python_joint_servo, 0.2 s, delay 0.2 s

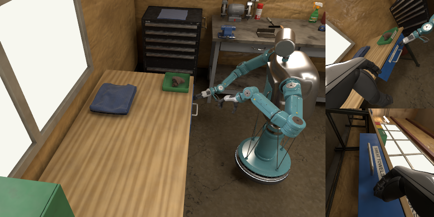R joints 51 30 -73 77 -73 -25 86, 659 -109 731, 85 -2 -53, 36 76 54, 0, tips 14 42 124, 22 52 125, 4 49 123. L joints 79 82 -55 132 80 -64 25, 455 280 964, 5 -3 -100, -89 46 -5, 68, tips 15 -5 124, 21 -89 126, 5 -89 125. Torso joints 212. Base. Camera 697 1545 1979, 11 -76 -64, -99 -14 1
right.servo_j([0.889, 0.525, -1.275, 1.341, -1.277, -0.434, 1.500])
right.gripper.move(0.000)
right.move_thumb(0.014, 0.042, 0.124)
right.move_index(0.022, 0.052, 0.125)
right.move_middle(0.004, 0.049, 0.123)
left.servo_j([1.374, 1.435, -0.961, 2.309, 1.391, -1.111, 0.432])
left.gripper.move(0.068)
left.move_thumb(0.015, -0.005, 0.124)
left.move_index(0.021, -0.089, 0.126)
left.move_middle(0.005, -0.089, 0.125)
torso.move(0.212)
base.move(0.000, 0.000, 0.000)

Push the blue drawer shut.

right.servo_j([0.903, 0.509, -1.269, 1.299, -1.309, -0.418, 1.539])
right.move_thumb(0.015, 0.045, 0.122)
right.move_index(0.021, 0.049, 0.124)
right.move_middle(0.004, 0.051, 0.125)
left.servo_j([1.374, 1.434, -0.961, 2.308, 1.391, -1.111, 0.432])
left.move_thumb(0.015, -0.006, 0.124)
left.move_index(0.021, -0.088, 0.126)
left.move_middle(0.005, -0.088, 0.125)
